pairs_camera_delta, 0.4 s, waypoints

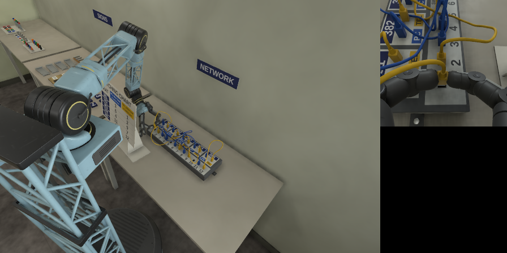R -237 -1 1394, 53 85 3, -72 47 -51, 8, tips 0 -18 157, 30 95 176, 0 13 159, -30 103 173. Base. Camera 1050, 6 -72 -69

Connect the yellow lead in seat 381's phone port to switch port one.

position x=+0 y=+7 z=+6 rotation rx=+0.5 ry=-0.8 rz=+2.0 grip=-8 thumb thumb_x=+0 thumb_y=+15 thumb_z=-8 index index_x=+0 index_y=+1 index_z=+0 middle middle_x=+0 middle_y=-25 middle_z=-15 ring ring_x=+0 ring_y=+5 ring_z=-4
